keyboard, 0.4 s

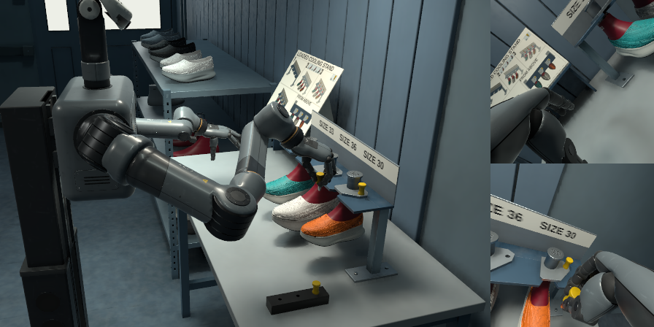R 212 548 1232, 16 97 16, 97 -13 -18, 4, tips 17 36 123, 24 56 124, 6 57 125, -13 51 121. L -57 689 1771, 29 92 26, -93 34 -17, 96, tips 17 12 122, 29 -105 124, 6 -107 125, -18 -107 121. Base. Camera 834, 1 38 92, 100 -2 0

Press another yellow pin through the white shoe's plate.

R> d40 r8 w88 k1 q1 j2 x4
